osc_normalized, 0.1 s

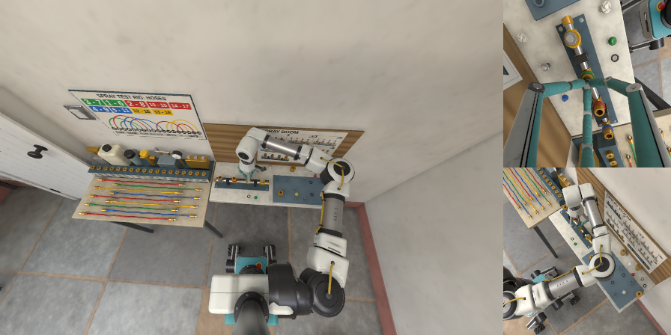R 536 22 102, 3 1 -100, -60 80 -2, 8, tips 0 -11 199, 9 5 200, -9 6 199. Base. Camera 125 -4 980, 47 1 -88, 1 -100 0

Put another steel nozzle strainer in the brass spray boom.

[-0.001, 0.000, -0.018, 0.000, 0.000, 0.000, 1.00, 0.000, 0.000, 0.000, 0.000, 0.000, 0.000, 0.000, 0.000, 0.000, 0.000, 0.000, 0.000]
